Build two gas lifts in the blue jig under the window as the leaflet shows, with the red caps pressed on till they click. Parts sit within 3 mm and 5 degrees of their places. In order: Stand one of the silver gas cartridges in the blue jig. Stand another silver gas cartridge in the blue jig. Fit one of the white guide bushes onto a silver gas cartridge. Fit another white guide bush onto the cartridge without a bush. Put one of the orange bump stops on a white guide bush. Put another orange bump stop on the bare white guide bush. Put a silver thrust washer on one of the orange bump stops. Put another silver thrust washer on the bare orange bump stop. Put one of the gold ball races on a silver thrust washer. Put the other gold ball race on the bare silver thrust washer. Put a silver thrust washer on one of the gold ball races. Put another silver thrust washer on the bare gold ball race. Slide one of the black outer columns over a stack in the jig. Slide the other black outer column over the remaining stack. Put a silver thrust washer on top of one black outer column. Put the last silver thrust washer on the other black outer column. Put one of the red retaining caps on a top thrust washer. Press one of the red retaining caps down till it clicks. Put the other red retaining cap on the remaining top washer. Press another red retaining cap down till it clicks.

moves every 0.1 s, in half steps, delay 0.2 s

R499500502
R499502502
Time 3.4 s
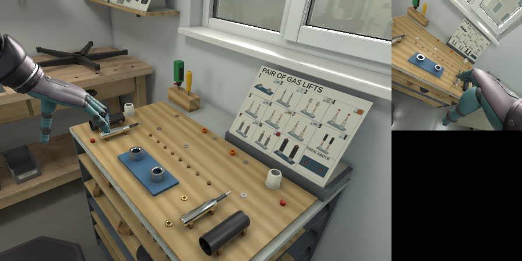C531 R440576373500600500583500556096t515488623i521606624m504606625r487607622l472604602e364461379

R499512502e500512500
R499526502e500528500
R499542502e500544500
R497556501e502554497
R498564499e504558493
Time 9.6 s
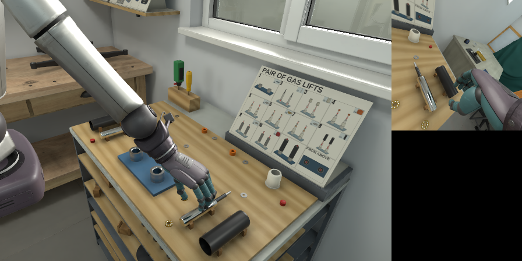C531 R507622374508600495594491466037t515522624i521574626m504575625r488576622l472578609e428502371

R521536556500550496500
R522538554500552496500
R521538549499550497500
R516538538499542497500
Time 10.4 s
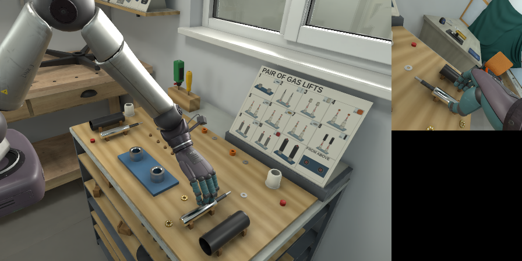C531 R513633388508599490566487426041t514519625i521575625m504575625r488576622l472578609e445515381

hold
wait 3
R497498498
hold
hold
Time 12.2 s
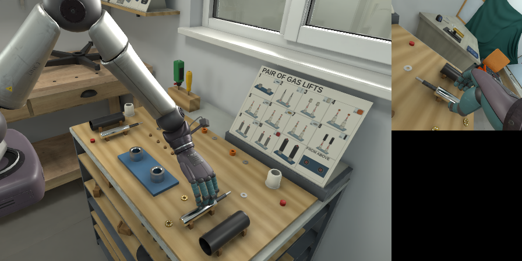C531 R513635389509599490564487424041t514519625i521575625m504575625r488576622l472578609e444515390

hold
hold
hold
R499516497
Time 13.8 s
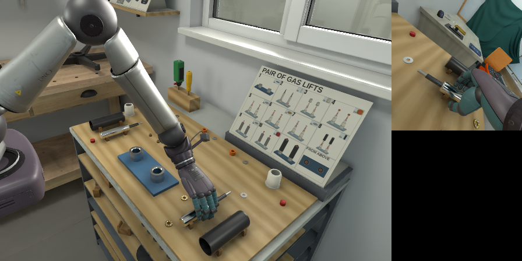C531 R514647388509599490563487424036t515522625i521572625m504573625r488573622l472576609e450523393

Rt500505500i500496500m500495500r500495500l500495500
Rt500505500i500495500m500495500r500495500l500495500
Rt500500499i500495500m500498500r500494500l500495500
Rt500507498i500498499r500498499l500495500
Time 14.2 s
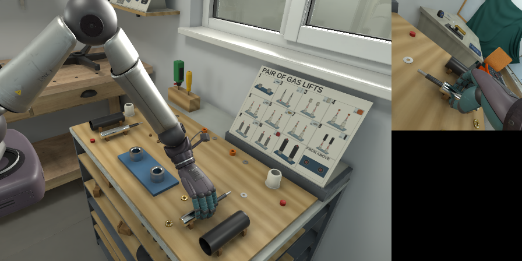C531 R514647388509599490563487424025t515527625i521567625m504567625r488567622l472570609e450523393

Rt502519494i500493497m500496498r500497499
Rt503531489i499488496m500493497r500495498
Rt503532488i499485496m500492497r500495499
Rt503530488i499485495
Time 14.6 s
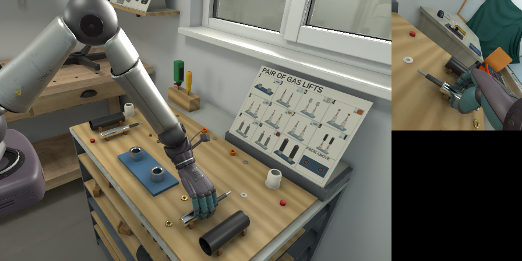C531 R514647387508599490564487424023t515528624i521566625m504566625r487566622l472564609e450523393

Ri500484495
Rm501491497r501494498
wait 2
R500488500
R499476502
R497458505503500495500
R491444511506502490500
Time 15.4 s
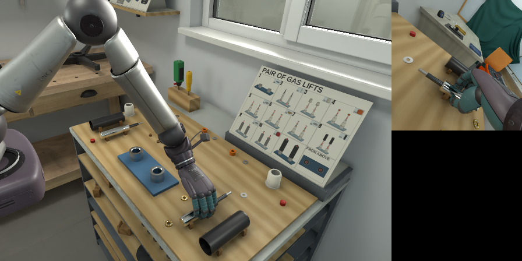C531 R515646388508599490564487424021t516530624i521566625m504566625r487566622l472564609e450522393

R482442524514504478500
R474448538519506467500
R466456550523506460500
R463462555525506457500t500529489
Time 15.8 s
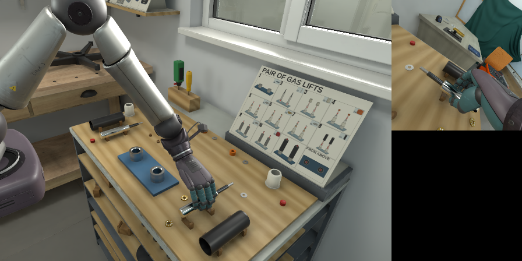C531 R514639390515599494562486423021t517530624i521566625m504566625r488565622l472564609e446518392

R462466556527506458500
R462468556528508456500
R460468555528508456500
R460468555528508456500
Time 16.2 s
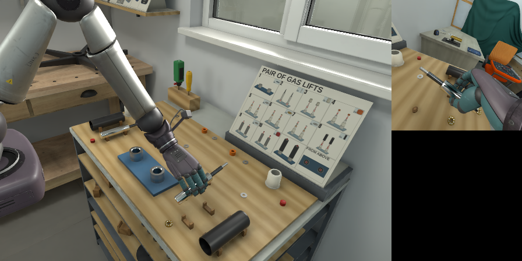C531 R509633399538592506555483419021t516529624i521566625m504566625r487565622l472564609e439513397

R459466554528508456500
R457466553528506456500
R455464549526506455500
R453464544526506455500
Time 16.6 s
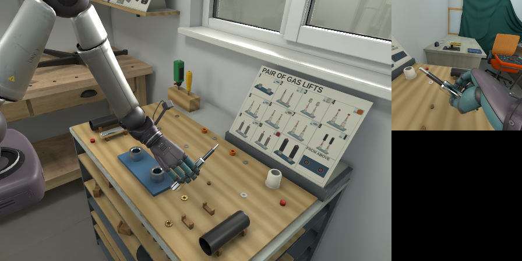C531 R503627410561577518547483413021t516529624i521566625m504566625r487565622l472564609e434512403

R449462539526508455500
R445462534528508456500
R441464526528508456500
R437468521528506456500
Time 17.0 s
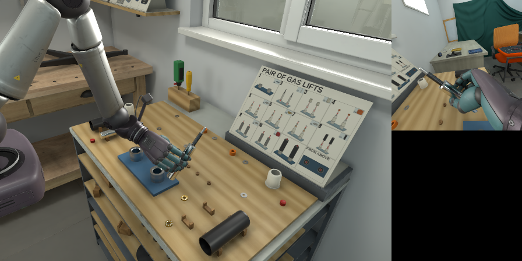C531 R497621416577559524540484410021t516529624i521566625m504566625r487565622l472564609e433513408

R432474514527506453500
R429482507526506455500
R429494504526506455500
R430508503527506458500
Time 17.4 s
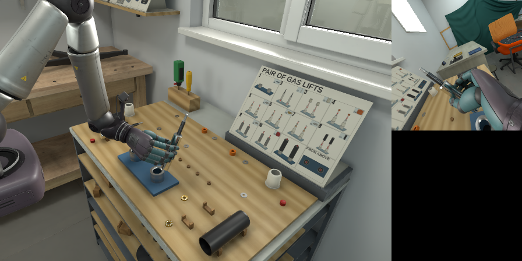C531 R488616420589535528533489406021t516529624i521566625m504566625r487565622l472564609e432517416

R444522502524506463500
R458528502518504471500
R477522499512504481500
R489512498
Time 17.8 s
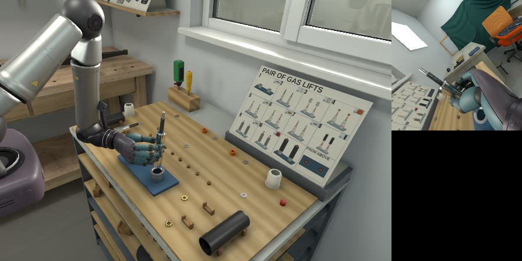C531 R478616421595511528528495404021t516529624i521566625m504566625r487565622l472564609e433528428

hold
Rt500529489
hold
hold
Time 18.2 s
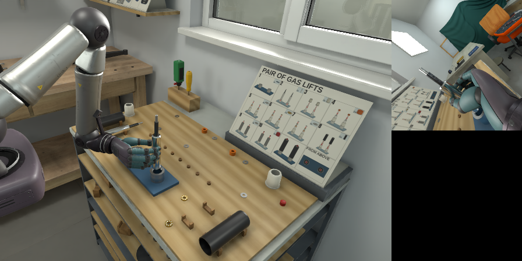C531 R476618421596504527527497404021t516529624i521566625m504566625r487565622l472564609e434535433

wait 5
R500498496
hold
hold
R499500497
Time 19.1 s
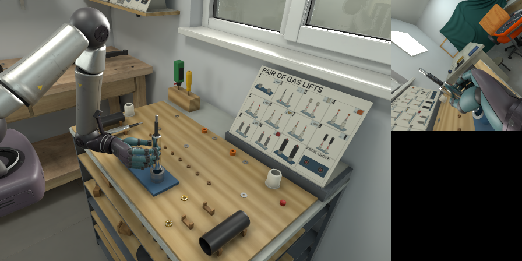C531 R476618421596504527527497404021t515529624i521565625m504566625r487566622l472564609e434535433

R499504497501500498500
R499508497
R499512497
R499512497501500498500e492516516
R499512497e484514521
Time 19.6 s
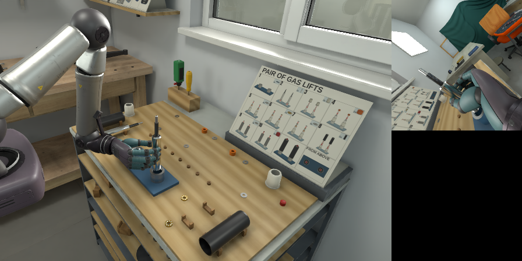C531 R476619420596504527527497404021t515529624i521565625m504566625r487566622l472564609e434536433

R499512497e481514523
R499512497
R499512497
R499512497
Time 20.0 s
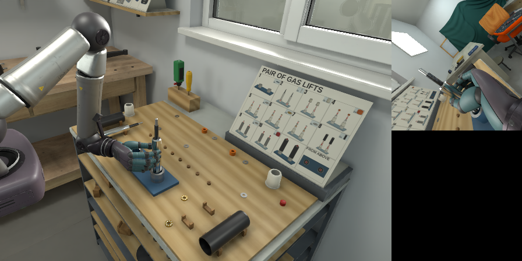C531 R476621420596503527527497404021t515529624i521565625m504566625r487566622l472564609e433538436

R499512497
R499512497
R499512497
R499512497
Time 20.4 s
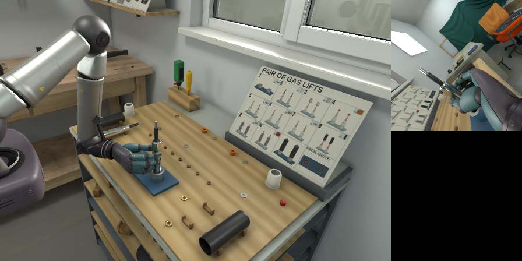C531 R476624420596503527527497404021t515529624i521566625m504566625r487566622l472564609e432540438

R499512497
R499512497
R499512497
R499512497
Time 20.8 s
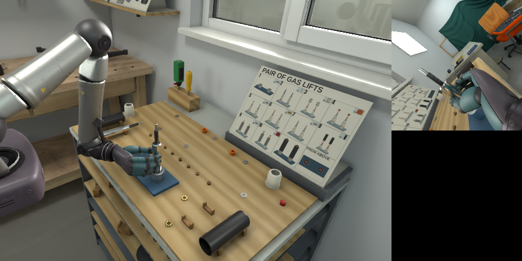C531 R476626420596503527527497404021t515529624i521566625m504566625r487566622l472564609e433543439

R499512497
R499512497
R499512497
R499512497
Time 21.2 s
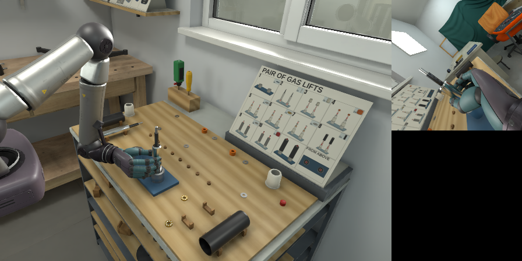C531 R476628420596503527527497404021t515529624i521566625m504566625r487566622l472564609e434546440

R499510497
hold
hold
hold
